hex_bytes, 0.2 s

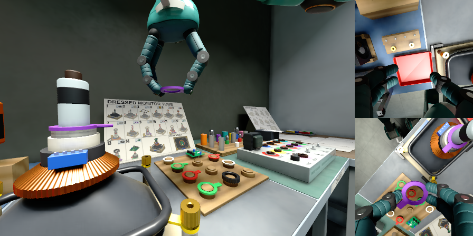R -8 -50 217, 0 100 0, -98 0 21, 37, tips 0 -27 145, 12 27 147, -12 27 147. L -361 -32 120, 0 100 0, 96 0 28, 53, tips 0 36 145, 12 -34 146, -12 -35 147. Base. Head -7 2. Camera 196, 0 4 100, 100 0 0

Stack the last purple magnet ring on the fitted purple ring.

9BE9CF6F78087F077ED34800800800800800800800800800800800800800800800930800800800800800800800800800800800800800800
